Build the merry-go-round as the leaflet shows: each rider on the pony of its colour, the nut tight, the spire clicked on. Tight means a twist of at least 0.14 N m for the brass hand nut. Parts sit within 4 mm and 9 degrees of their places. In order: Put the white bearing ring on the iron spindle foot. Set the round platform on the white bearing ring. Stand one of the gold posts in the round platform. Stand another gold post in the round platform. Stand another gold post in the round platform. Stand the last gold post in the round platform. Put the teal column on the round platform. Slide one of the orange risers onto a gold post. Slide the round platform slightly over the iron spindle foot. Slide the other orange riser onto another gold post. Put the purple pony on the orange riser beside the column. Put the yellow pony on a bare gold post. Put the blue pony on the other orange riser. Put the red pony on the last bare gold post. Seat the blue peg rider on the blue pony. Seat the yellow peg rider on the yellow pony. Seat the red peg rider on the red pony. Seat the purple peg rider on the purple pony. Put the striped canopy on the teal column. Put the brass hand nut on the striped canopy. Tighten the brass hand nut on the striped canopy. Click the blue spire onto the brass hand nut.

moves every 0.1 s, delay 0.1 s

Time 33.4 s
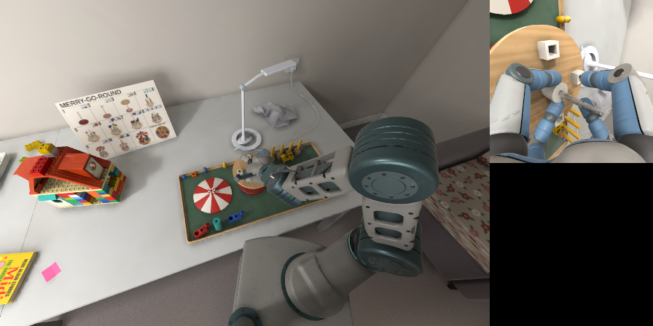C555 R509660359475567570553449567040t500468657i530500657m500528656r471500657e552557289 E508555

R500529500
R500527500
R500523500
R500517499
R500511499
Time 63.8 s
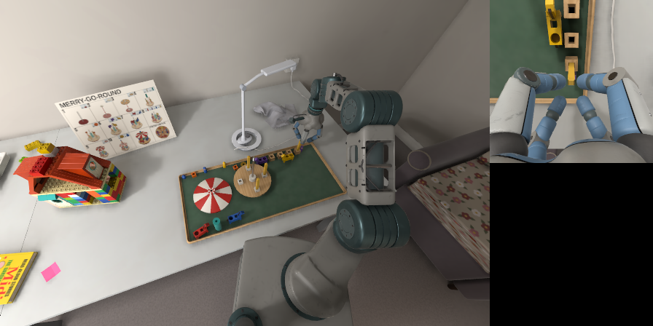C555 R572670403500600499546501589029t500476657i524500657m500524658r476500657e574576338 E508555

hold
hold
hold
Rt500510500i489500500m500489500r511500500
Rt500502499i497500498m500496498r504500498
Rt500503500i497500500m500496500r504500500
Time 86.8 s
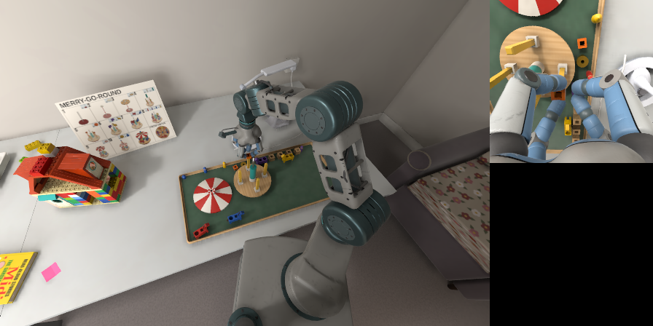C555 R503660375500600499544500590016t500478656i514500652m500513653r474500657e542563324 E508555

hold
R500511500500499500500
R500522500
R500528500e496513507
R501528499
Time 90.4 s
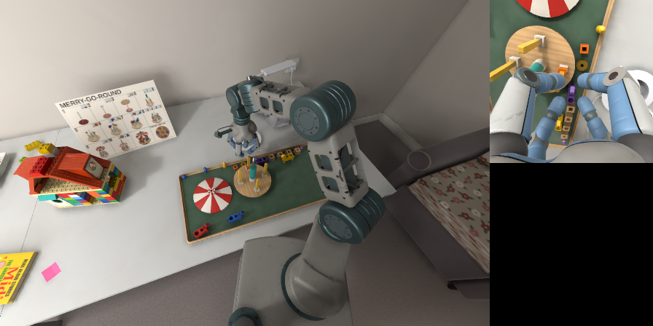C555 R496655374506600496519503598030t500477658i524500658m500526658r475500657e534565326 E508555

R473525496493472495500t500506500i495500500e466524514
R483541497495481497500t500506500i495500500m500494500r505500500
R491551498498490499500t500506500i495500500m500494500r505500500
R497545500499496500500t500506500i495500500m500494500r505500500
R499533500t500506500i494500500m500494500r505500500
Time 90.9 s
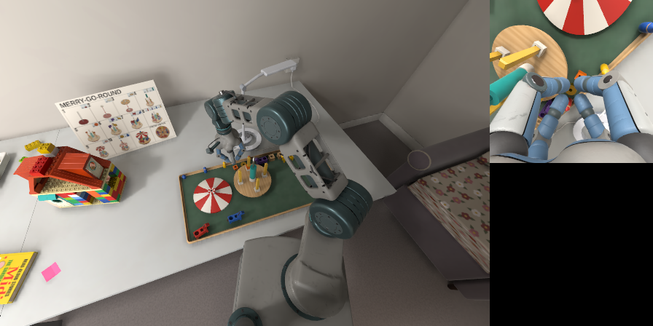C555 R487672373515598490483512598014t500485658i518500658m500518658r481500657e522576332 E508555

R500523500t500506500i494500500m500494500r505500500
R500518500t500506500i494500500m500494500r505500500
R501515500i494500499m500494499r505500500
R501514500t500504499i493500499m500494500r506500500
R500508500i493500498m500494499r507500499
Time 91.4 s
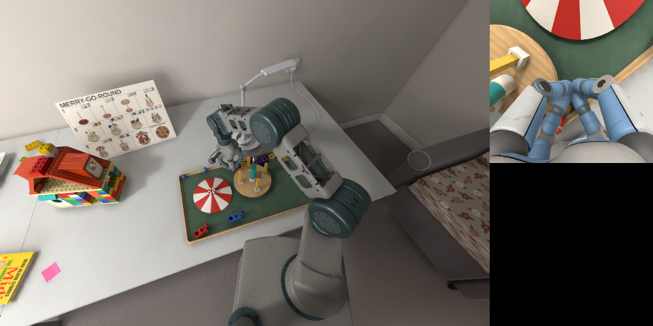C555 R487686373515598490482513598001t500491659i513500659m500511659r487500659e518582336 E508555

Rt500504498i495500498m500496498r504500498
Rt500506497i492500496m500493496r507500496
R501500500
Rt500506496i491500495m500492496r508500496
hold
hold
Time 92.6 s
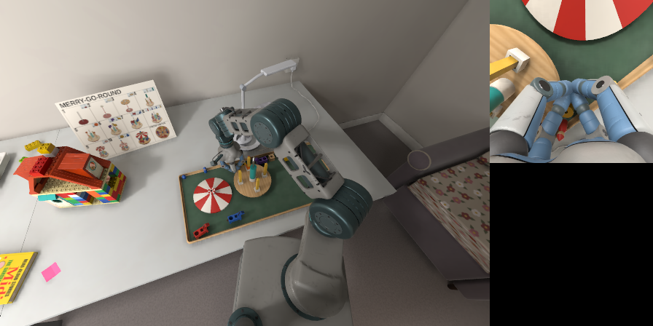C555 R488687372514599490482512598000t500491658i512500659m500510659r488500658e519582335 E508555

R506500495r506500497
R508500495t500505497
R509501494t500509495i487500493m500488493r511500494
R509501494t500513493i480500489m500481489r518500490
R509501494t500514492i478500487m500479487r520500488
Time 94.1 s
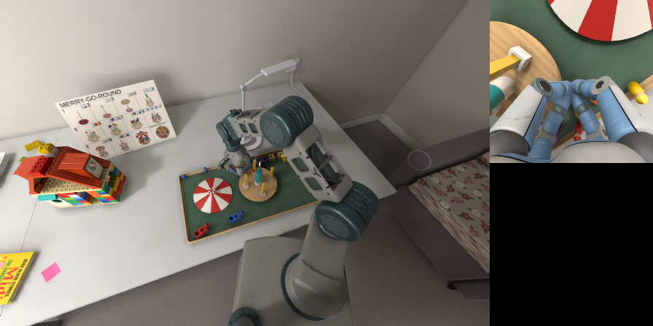C555 R495687367514599491482512598000t500492658i511500659m500509658r489500658e525578332 E508555

hold
hold
R505501496
R507501495
R509501494
R510501494
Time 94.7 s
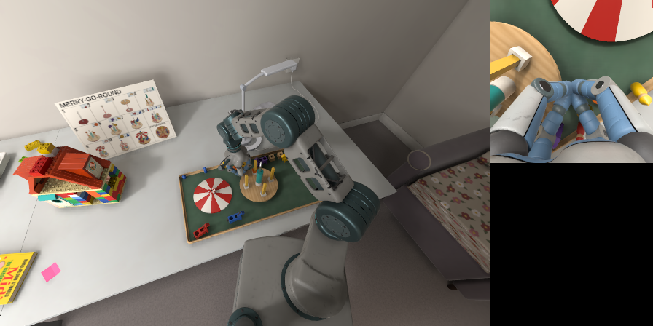C555 R496687366514599491481512598000t500492658i511500659m500509658r489500658e526577331 E508555

R509501494
hold
hold
hold
R503500498e502502499
R496495502499497500500t500521487i469500479m500471480r529500481e500504500
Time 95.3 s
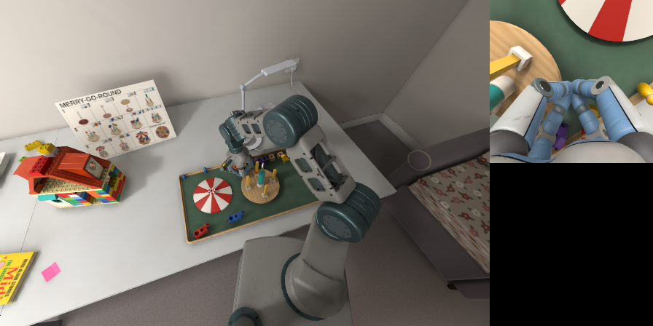C555 R498687365514599491482512598000t500492658i511500659m500509658r489500658e527577331 E508555

R489490507499492501500t500526482i461500470m500463471r537500472
R486490510499481503500t500527481i461500469m500463470r538500471
R487495509499469505500i461500469m500463470
R490497507499462507500
R492498505499460507500
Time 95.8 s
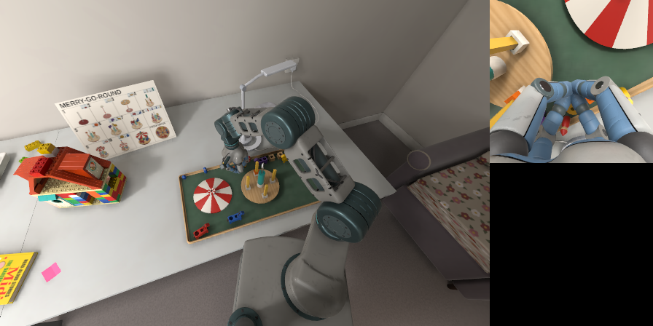C555 R492684369511599493448512585000t500493658i510500658m500508658r490500658e526577331 E508555

R493499504500460506500
R493500504500461505500
R493501505501462505500t500522486i468500477m500470478r530500478
R493503505502464505500t500516490i476500484m500478485r522500485
R495506503501471503500t500509495i485500491m500487492r513500492
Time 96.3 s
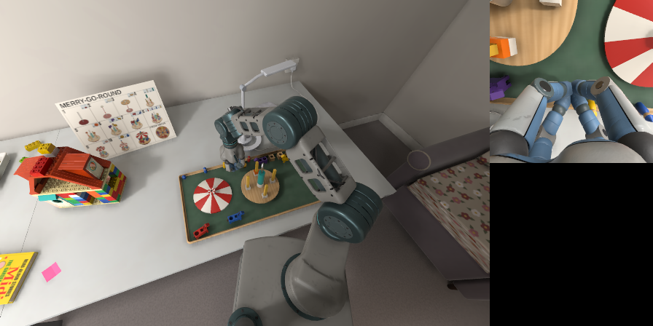C555 R488684372503600499404504527000t500493658i510500658m500508658r490500658e527577330 E508555

R496507502501481502500t500503498i494500496m500495497r504500497e501507500
R498505501501491501500i494500496m500495497
Rm500495497r505500497
R500500500
R500500500500500500500i493500497
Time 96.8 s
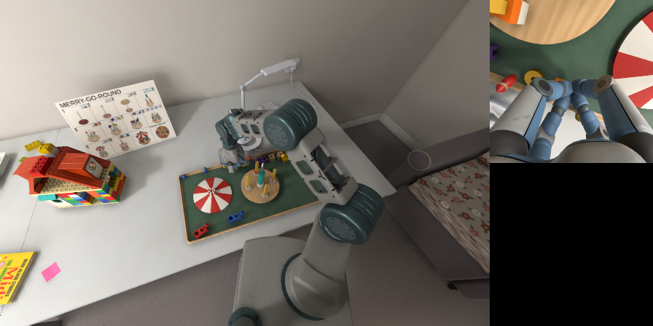C555 R486686373501600501400501503000t500491658i512500658m500510658r487500658e527579330 E508555

R500500500r505500497
Rt500503498i494500497m500495497
R500501500t500497499i500500498m500502499r499500499
R500502500t500485500i512500499m500514500r488500500
R500502500t500480500i520500499m500522500r480500500
R500502500t500480500
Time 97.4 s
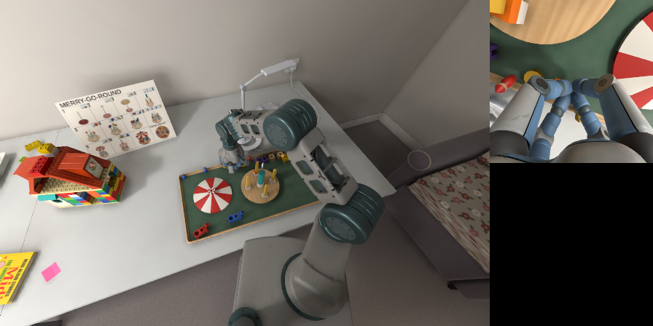C555 R486686373501600501400501503013t500483658i517500658m500516658r482500657e527579331 E508555

R500502500r489500500
R500502500t500495500i504500500r496500500
R500502500t500499500m500501500
R500502500t500501500r501500500
Ri499500500
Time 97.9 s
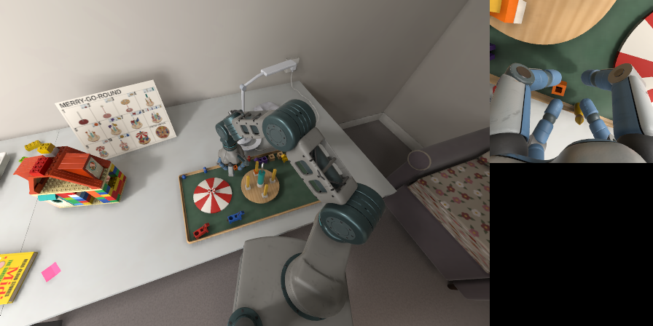C555 R486687373501600501400501503045t500468658i532500658m500532658r468500658e526580331 E508555

R500502500
R498507501500500501500
R497512502499499502500t500501500i499500500m500499500r501500500
R498509502
R500504501500500500500
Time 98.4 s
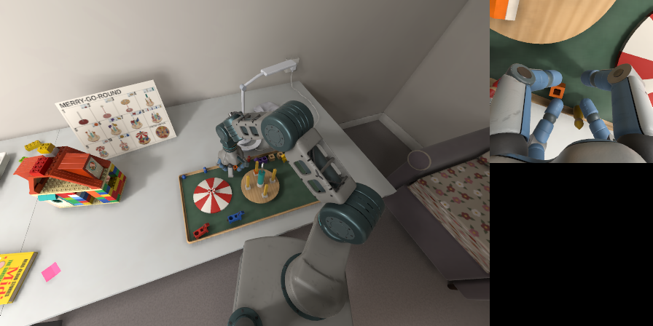C555 R485690373500600500400500502043t500469657i531500657m500531658r469500658e526581332 E508555

hold
hold
Rt500505500i495500500m500495500r505500500
hold
Rt500505500i495500500m500495500r505500500
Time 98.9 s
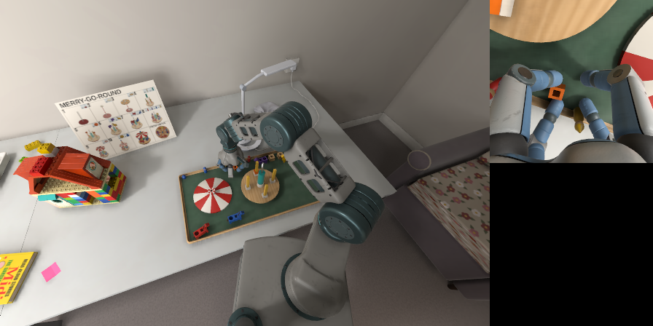C555 R485691373500600500400500502040t500470657i530500657m500530658r470500657e525582333 E508555

Rt500502500m500498500r502500500
Rt500503499i496500498m500496498r505500498
Rt500505497i492500496m500492496r509500496
Rt500507496i490500495m500489495r512500494
Rr511500495
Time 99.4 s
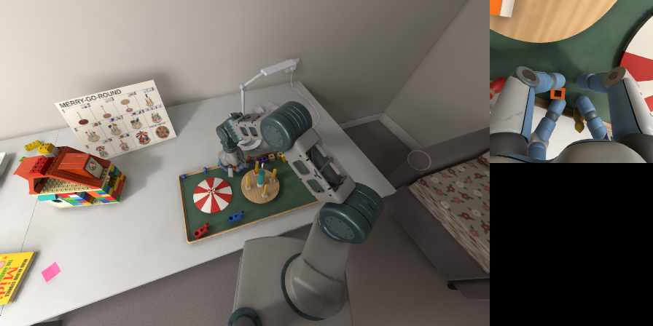C555 R485691373500600500400500502027t500475657i521500655m500521655r475500657e525582333 E508555

R500493500t500507498i494500498m500494498
R500480499i497500499
R501466495500497501500
R503456488500492500500
R505454479500487500500
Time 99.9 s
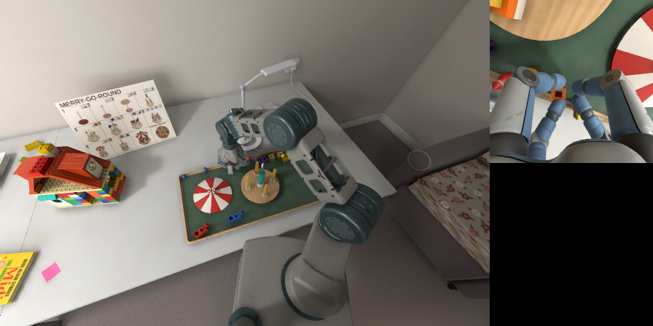C555 R485683372499600500400499501019t500476657i514500652m500514653r476500656e528577330 E508555

R506459470499482500500
R508467465499478499500
R510474462499476499500
R512477461499475500500
R516477463499474500500
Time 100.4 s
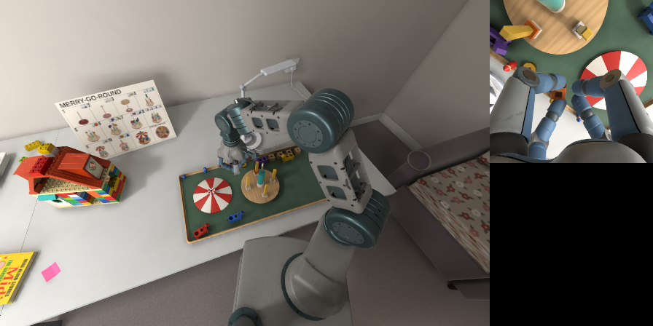C555 R489663356499600500406499467018t500476657i514500652m500514653r476500656e538562316 E508555

R521478467500473499500
R526478471500473499500
R531478476499474499500
R535478481499474499500
R538480485499474499500
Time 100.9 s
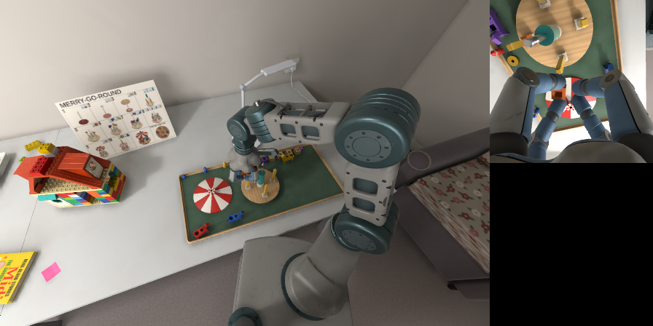C555 R503650339499600500437500423018t500476657i514500652m500514653r476500656e557551298 E508555

R541484487499474500500
R539497489499476500500
R534516491499479499500
R523528494499486499500
R512529497500493499500
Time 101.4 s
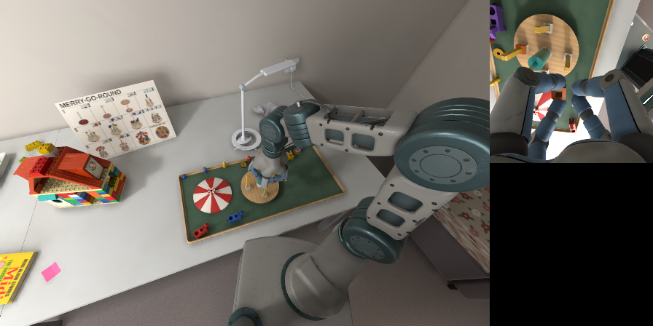C555 R523649332500600499476499403018t500476657i514500652m500514653r476500656e568549290 E508555

R504521499
R500509500t500507497r509499497
hold
hold
R500500500500501500500
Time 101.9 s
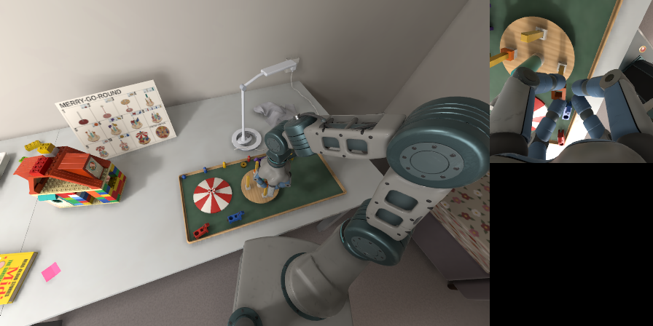C555 R525657332500600499479499402018t500476657i514500652m500514653r476500657e567549291 E508555

R499501500500504500500
R498502500500508501500
R498502500500510501500
R498502500500510500500
R498502500500510500500
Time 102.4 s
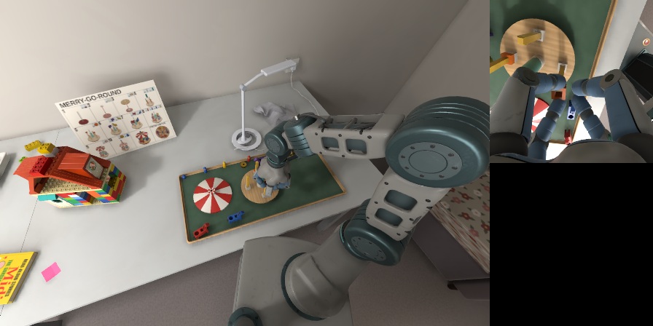C555 R524657332500600499467499405018t500476657i514500652m500514653r476500657e566550292 E508555

R498503500500509500500e498503499
R499504500500505500500
R500504500500502500500
R500505501
R500505500
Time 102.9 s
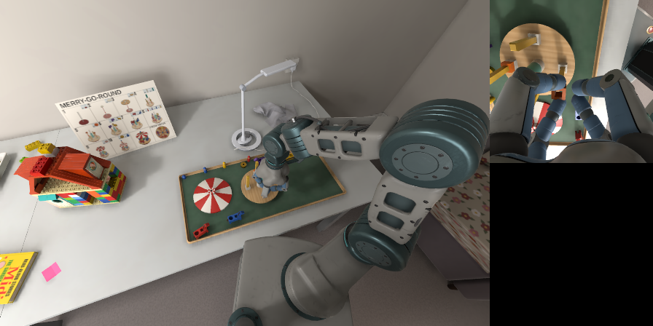C555 R524659332500600499457499409018t500476657i514500652m500514653r476500657e565551292 E508555

R500503499
hold
Rr510499496
hold
R500501500
R500510500
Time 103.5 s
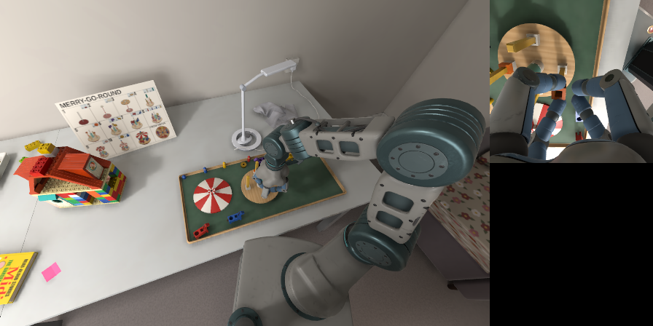C555 R524661332500600499458499409018t500476657i514500652m500514653r476500657e564551293 E508555

R500520500
R500527501501500500500
R500529501
R500527500
R500523500
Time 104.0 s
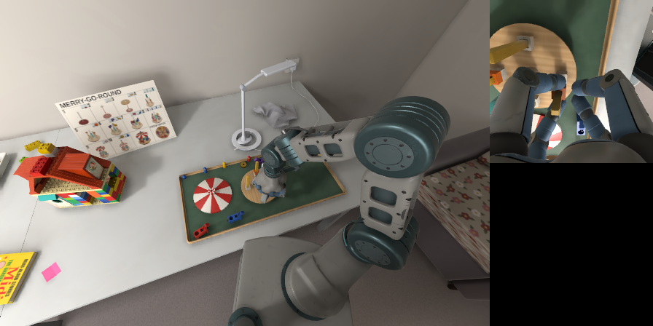C555 R523673332500600500458500409018t500476657i514500652m500514653r476500657e559554298 E508555

R500517500
R500511500
R501505500
hold
hold
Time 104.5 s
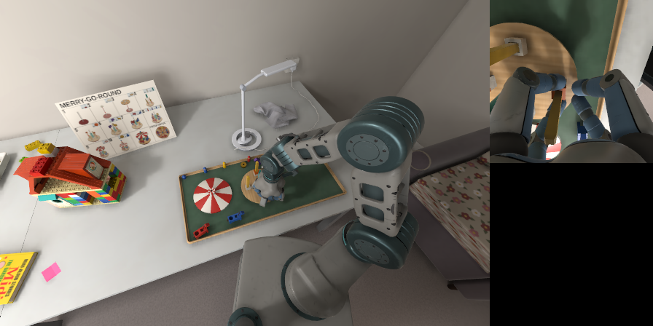C555 R524680332500600500458500409018t500476657i514500652m500514653r476500657e555557302 E508555

hold
hold
Rt500504498r506499497
Rt500501500r502500500
Rt500498500i502500500m500502500r498500500
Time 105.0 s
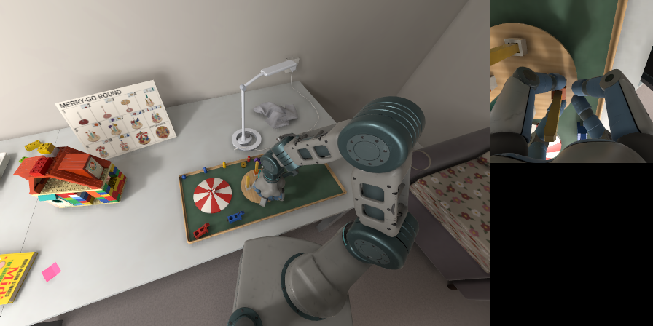C555 R524680332500600500458500409019t500476657i514500652m500514653r475500657e555557302 E508555

Rt500497500i504500500m500504500r496500500
Rt500495500i508500501m500509501r495500500
Rt500494500i511500503m500511503r494500500
Rt500496500i511500504m500512504r496500500
Ri509500503m500509503r498500500
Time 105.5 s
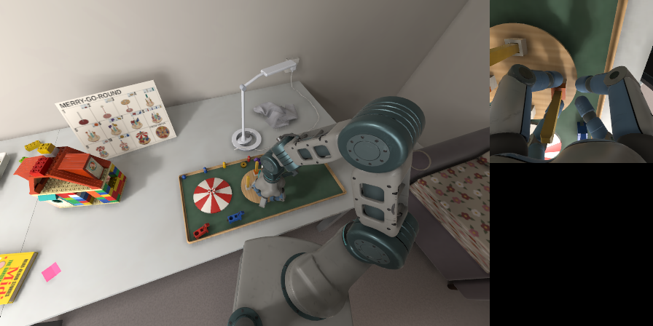C555 R524680332500600500458500409036t500469657i524500655m500524655r469500657e555557302 E508555

R500496500i506500502m500506502
R500484500m500504501
R500472500i502500501
R500463500
R499459502500499500500i501500501m500501501
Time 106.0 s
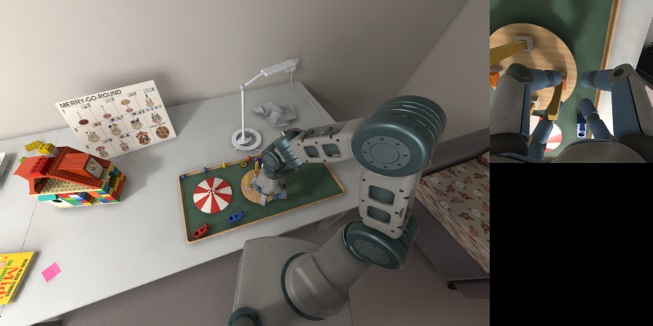C555 R524671332500600500458500409043t500469657i530500657m500530657r469500657e558554299 E508555

R498460509499496500500
R497469515499493499500
R496487518499492499500
R496501515499493499500
R498504508
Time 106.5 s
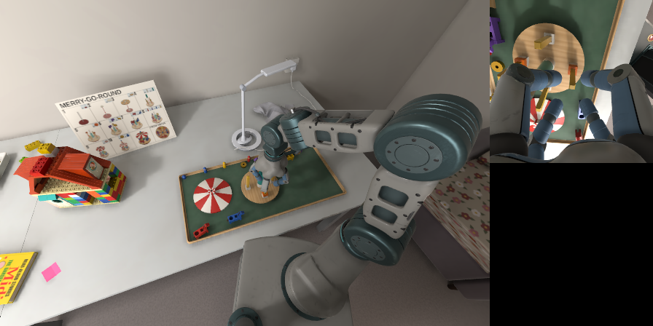C555 R522656338500600499466499406044t500469657i531500657m500531658r469500657e564551295 E508555

hold
R500500500
hold
Rt500499501i502500501m500501500r498500501
Rt500488504i515500503m500512503r483500505
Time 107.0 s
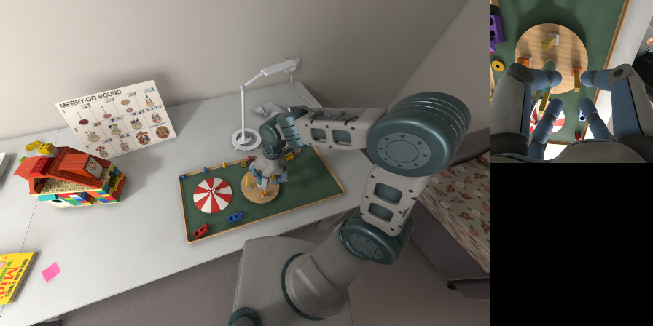C555 R522657340500600499468499405044t500468657i531500658m500531658r468500657e563551297 E508555

Rt500470506i545500505m500534506r455500505
Rt500454503i575500491m500547503r426500491
Rt500454498i577500479m500547498r425500478
Rt500468495m500536494
Rt500482495r474500484
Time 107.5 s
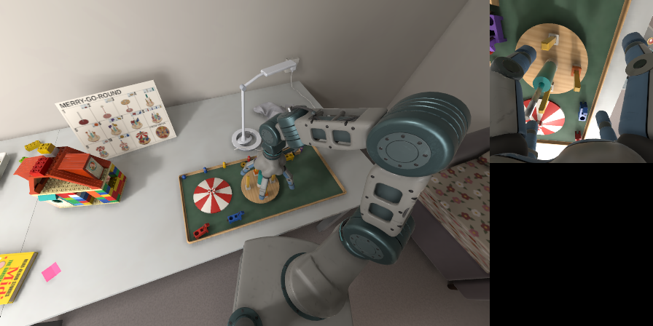C555 R522657340500600499468499405141t500418661i606500651m500579662r394500651e563551297 E508555

Ri511500491m500510497r488500491
hold
R501499502500499500500t500508500m500493500
R504494508500496500500t500512500m500488500
R509491518499493499500t500512500
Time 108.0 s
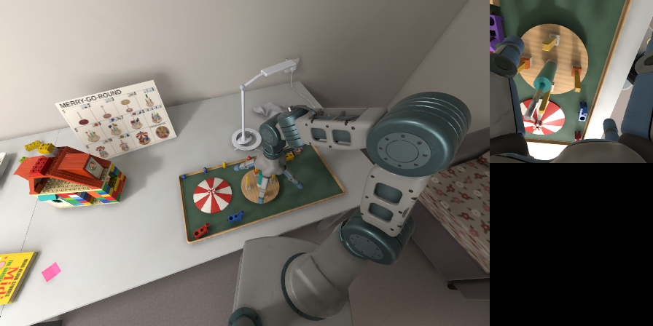C555 R522657340500600499470499405159t500411658i624500639m500590658r376500638e563551297 E508555

R516495530498488499500t500511499m500490499
R519501540498484499500t500511499m500490499
R516504545498481499500t500511500m500489500e494515529
R507504546498480499500t500513500m500489500
R493504544499480499500t500513500m500488500
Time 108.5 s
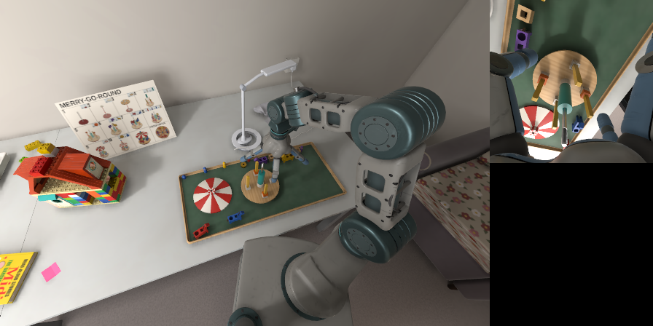C555 R530656362503600495501495400120t500432657i624500638m500571658r376500638e560557310 E508555

R478505542499480499500t500512500m500489500
R468509536498481499500t500512500m500489500
R467517530499484499500t500512500m500488500
R472531523500488499500t500512500m500488500
R480539515500492500500t500512500m500488500
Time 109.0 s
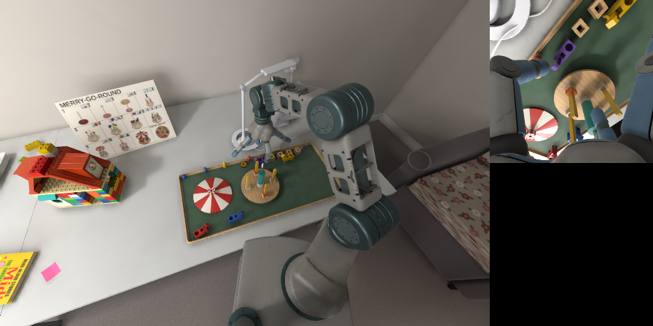C555 R518662379506600493531491405088t500449657i624500638m500557658r376500638e549565326 E508555

R490535508500496500500t500512500m500488500
R496525502t500512500m500488500
R498512500t500512500m500487500
Rt500512500m500487500
Rt500512500m500487500
